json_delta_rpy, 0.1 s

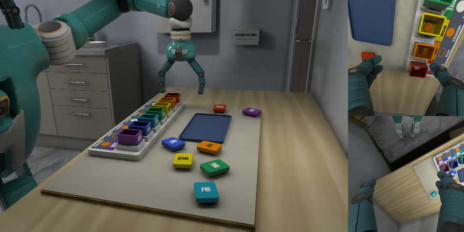R 370 -36 307, 0 0 -100, 0 100 0, 126, tips 0 -75 146, 12 74 147, -12 74 147. L 331 505 88, 1 -1 -100, -84 -54 0, 102, tips 0 60 146, 12 -59 147, -12 -59 147. Base. Camera 923 -162 310, -65 69 -33, 73 68 -3

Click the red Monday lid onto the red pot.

{"left": {"position": {"x": 7.2, "y": 6.3, "z": 0.5}, "rotation": {"roll": 0.0, "pitch": 0.0, "yaw": 7.1}, "grip": 0.66, "thumb": {"thumb_x": 0.0, "thumb_y": -1.0, "thumb_z": 0.1}, "index": {"index_x": 0.0, "index_y": 4.0, "index_z": 0.0}, "middle": {"middle_x": 0.0, "middle_y": 4.0, "middle_z": 0.0}}}
